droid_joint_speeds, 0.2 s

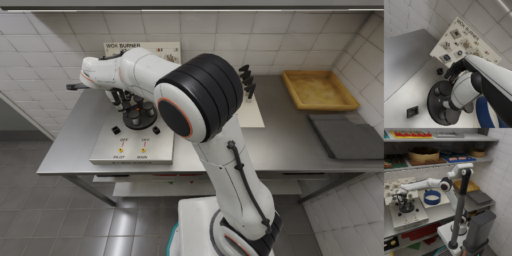R joints -43 24 91 -51 49 53, 611 414 153, 1 0 -100, 100 0 1, 60, tips 21 25 176, 34 107 178, 9 107 178, -14 55 92, -31 55 84. Torso joints 512. Base. Camera 16 151 711, 60 -6 -80, -10 -100 0

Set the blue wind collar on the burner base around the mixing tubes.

[0.00, -0.06, -0.08, 0.05, 0.13, -0.16, 0.56, 0.000, 0.000, 0.000, 0.000, 0.000, 0.000, 0.000, 0.000, 0.000, 0.000, 0.000, 0.000, 0.000, 0.000, 0.000, 0.000, 0.000, 0.000, 0.00]
